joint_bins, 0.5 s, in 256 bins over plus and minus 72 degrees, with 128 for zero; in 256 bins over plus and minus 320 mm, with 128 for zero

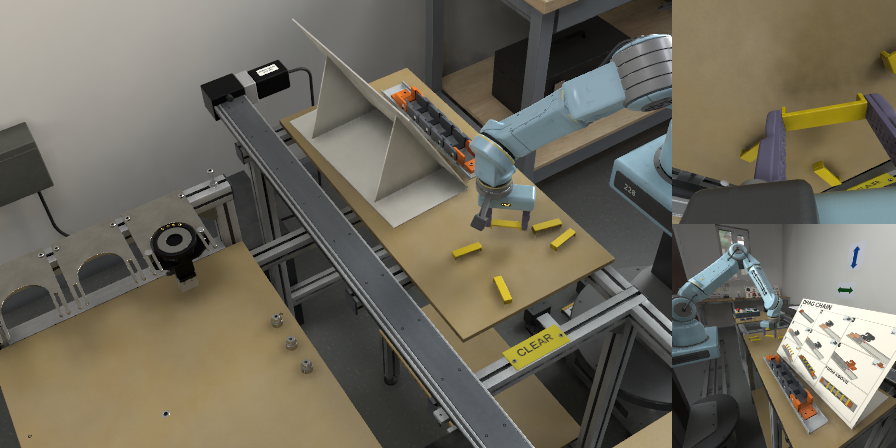R joints -19 49 -48 118 47 48 51, 490 -114 39, 0 1 -100, -74 67 1, 58. Torso joints 521. Base. Camera 1260 767 1272, -30 -62 -73, -86 50 -7

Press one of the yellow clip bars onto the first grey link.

155 116 134 130 115 123 87 171 128 128 128 128
